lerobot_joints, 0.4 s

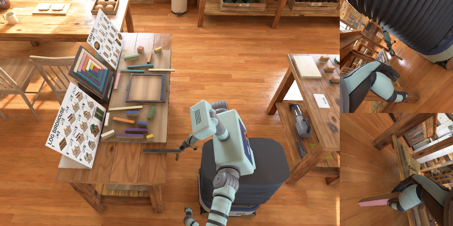R joints 14 26 -24 67 1 -1 -2, 402 -274 216, 22 -19 -96, 79 61 6, 14, tips 13 25 104, 17 52 106, 3 52 105. L joints 64 92 -101 119 1 8 18, 349 290 444, 14 -4 -99, -1 100 -4, 39, tips 12 -13 104, 18 -65 106, 3 -65 106. Torso joints 19. Base. Camera 438 666 2048, 2 -60 -80, -100 -3 -1
{"right_j1.pos": 14.4, "right_j2.pos": 26.5, "right_j3.pos": -24.0, "right_j4.pos": 67.2, "right_j5.pos": 0.9, "right_j6.pos": -1.4, "right_j7.pos": -2.4, "right_grip.pos": 17, "right_thumb_x.pos": 12.9, "right_thumb_y.pos": 25.5, "right_thumb_z.pos": 104.1, "right_index_x.pos": 16.9, "right_index_y.pos": 51.6, "right_index_z.pos": 105.6, "right_middle_x.pos": 3.3, "right_middle_y.pos": 51.9, "right_middle_z.pos": 105.2, "left_j1.pos": 63.7, "left_j2.pos": 91.6, "left_j3.pos": -100.6, "left_j4.pos": 119.0, "left_j5.pos": 0.5, "left_j6.pos": 8.3, "left_j7.pos": 17.7, "left_grip.pos": 48, "left_thumb_x.pos": 12.2, "left_thumb_y.pos": -13.5, "left_thumb_z.pos": 104.4, "left_index_x.pos": 18.1, "left_index_y.pos": -64.7, "left_index_z.pos": 105.7, "left_middle_x.pos": 2.9, "left_middle_y.pos": -64.6, "left_middle_z.pos": 105.6, "t1.pos": 19.2, "forward.pos": 0.0, "left.pos": 0.0, "turn_left.pos": 0.0}

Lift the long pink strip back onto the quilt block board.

{"right_j1.pos": 15.0, "right_j2.pos": 41.1, "right_j3.pos": -36.6, "right_j4.pos": 77.7, "right_j5.pos": 2.7, "right_j6.pos": 1.8, "right_j7.pos": -0.4, "right_grip.pos": 0, "right_thumb_x.pos": 14.7, "right_thumb_y.pos": 44.0, "right_thumb_z.pos": 97.2, "right_index_x.pos": 16.8, "right_index_y.pos": 39.2, "right_index_z.pos": 100.8, "right_middle_x.pos": 3.7, "right_middle_y.pos": 45.2, "right_middle_z.pos": 102.3, "left_j1.pos": 63.7, "left_j2.pos": 91.6, "left_j3.pos": -100.7, "left_j4.pos": 119.0, "left_j5.pos": 0.6, "left_j6.pos": 8.2, "left_j7.pos": 17.8, "left_grip.pos": 48, "left_thumb_x.pos": 12.4, "left_thumb_y.pos": -14.1, "left_thumb_z.pos": 104.4, "left_index_x.pos": 18.1, "left_index_y.pos": -64.7, "left_index_z.pos": 105.7, "left_middle_x.pos": 2.9, "left_middle_y.pos": -64.6, "left_middle_z.pos": 105.6, "t1.pos": 19.2, "forward.pos": 0.0, "left.pos": 0.0, "turn_left.pos": 0.0}
